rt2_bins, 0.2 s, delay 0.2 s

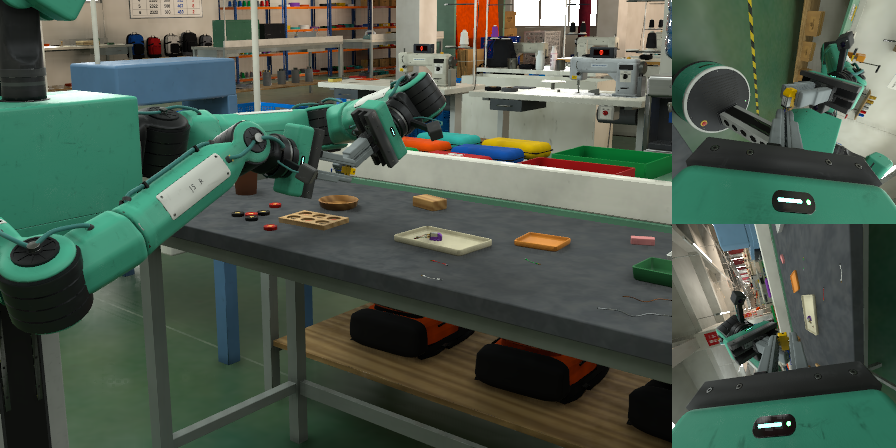R 471 333 202, 17 95 -27, -4 -26 -96, 16. L 443 359 201, -16 -85 -50, -9 -49 87, 1. Camera 1403 -721 458, -65 72 -24, 74 67 -1

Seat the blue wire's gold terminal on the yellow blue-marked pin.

0 128 128 128 128 128 128 254 126 129 128 128 129 128 229
